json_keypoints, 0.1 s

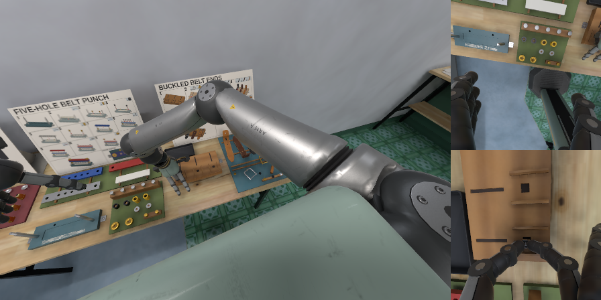R 514 52 53, 9 -21 -97, -99 3 -10, 2, tips 0 -11 145, 23 95 136, 0 9 146, -23 95 136. L 400 339 346, 0 0 -100, 0 -100 0, 126, tips 0 76 145, 23 -74 147, 0 -74 147, -23 -74 147. Base. Head -22 54. Camera 123 -25 708, 54 -22 -81, -37 -93 0
{"right": {"points": [502.7, 78.1, 169.9, 525.0, 52.0, 54.4, 502.8, 52.7, 52.1], "thumb": [0.0, -10.9, 145.2], "index": [23.0, 94.8, 135.7], "middle": [0.0, 9.1, 146.5], "ring": [-23.0, 94.8, 135.7]}, "left": {"points": [400.0, 339.4, 466.4, 399.6, 266.3, 346.4, 399.7, 412.4, 346.4], "thumb": [0.0, 75.7, 144.9], "index": [23.0, -74.0, 146.6], "middle": [0.0, -74.0, 146.6], "ring": [-23.0, -74.0, 146.6]}, "base": [0.0, 0.0, 0.000], "head": [-0.384, 0.943]}

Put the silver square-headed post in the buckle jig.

{"right": {"points": [499.6, 78.0, 165.3, 524.0, 51.2, 50.5, 504.1, 50.1, 48.3], "thumb": [0.0, -9.4, 144.6], "index": [23.0, 99.1, 131.4], "middle": [0.0, 6.6, 145.5], "ring": [-23.0, 99.1, 131.4]}, "left": {"points": [400.0, 339.4, 466.4, 399.6, 266.4, 346.4, 399.6, 412.5, 346.5]}, "head": [-0.381, 0.944]}
